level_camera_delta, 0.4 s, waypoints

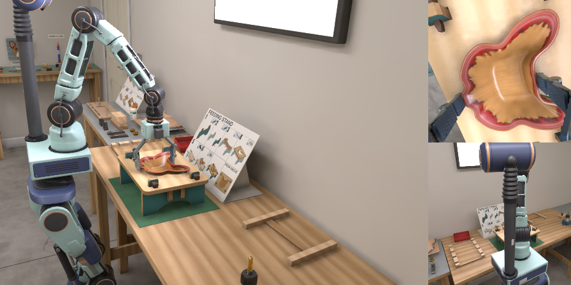R -204 640 1431, 0 100 0, 88 0 47, 129. Base. Camera 768, 1 35 94, 100 -4 0

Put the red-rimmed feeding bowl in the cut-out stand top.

R500504500500500500490 B500500500
